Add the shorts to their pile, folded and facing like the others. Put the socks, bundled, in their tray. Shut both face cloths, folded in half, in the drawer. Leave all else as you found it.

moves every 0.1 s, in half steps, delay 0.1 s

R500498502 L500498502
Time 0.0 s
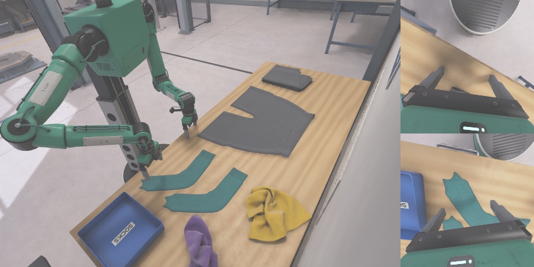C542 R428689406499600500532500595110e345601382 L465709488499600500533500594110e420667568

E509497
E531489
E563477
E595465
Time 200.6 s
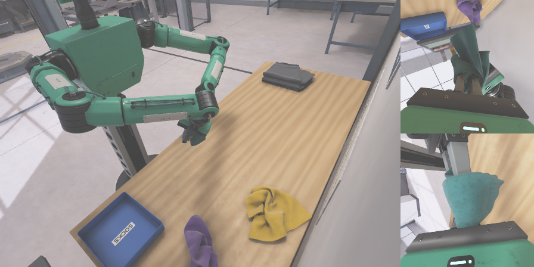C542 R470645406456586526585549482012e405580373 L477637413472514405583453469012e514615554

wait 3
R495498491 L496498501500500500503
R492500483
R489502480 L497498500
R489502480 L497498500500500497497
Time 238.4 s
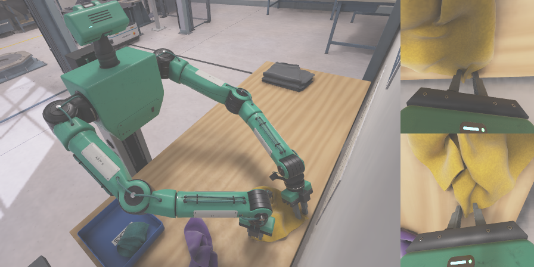C542 R530709335501600499592499460022e436642341 L577709352522590461586501551023e528640457

R497508500501500501495 L498508504503500500494
hold
R497506500500500503493 L500508503501498499493
R500506500 L497508503
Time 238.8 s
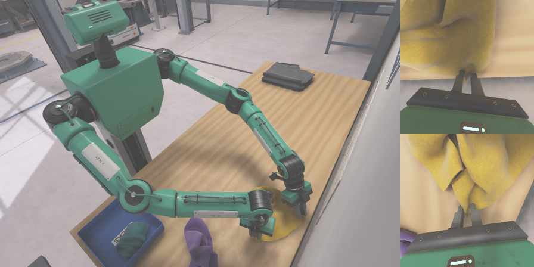C542 R530709335501600499592499460011e437642342 L577709352523590462586501552011e528640457

R500508500501500501497 L497508503503500500496
hold
hold
R499508501 L497508503
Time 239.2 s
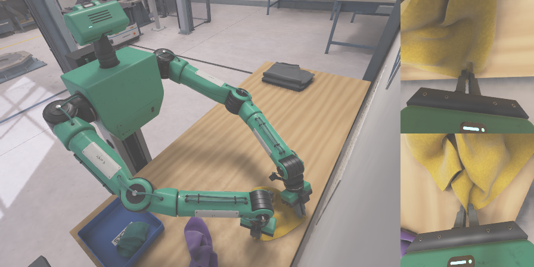C542 R530709335501600500592499460008e438642342 L576709352523590462586500552008e528640456

R500506500
hold
L496508501
hold
hold
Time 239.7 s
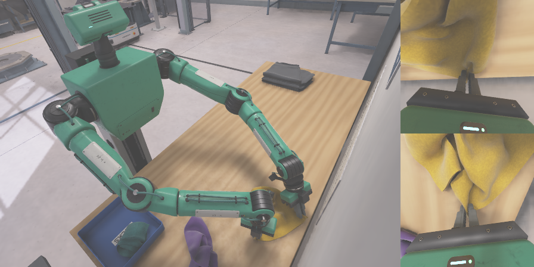C542 R531709335500600500592500460008e438642343 L576709352523590462586500552007e528640456

R496486504500494500500 L492486509500498500500e509488510
R495464507500488500500 L486466518500496500500
R492450509500484500500e498476483 L485452522500494500500
R488444513500482500500 L480448526
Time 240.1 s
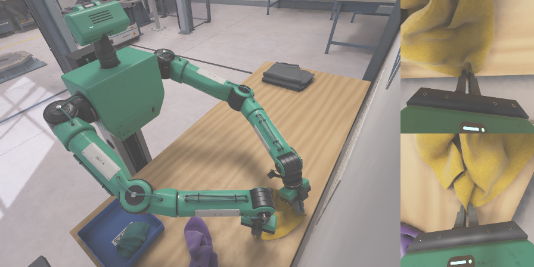C542 R530703336500600500594500467007e436639339 L574704354524590463584500554007e532636462

R482448513496478498500 L477448528500494503500
R479454513493472495500 L473454532498492504500
R476456516492468494500 L471456537498492504500
R473456518492468494500 L468456539498490504500
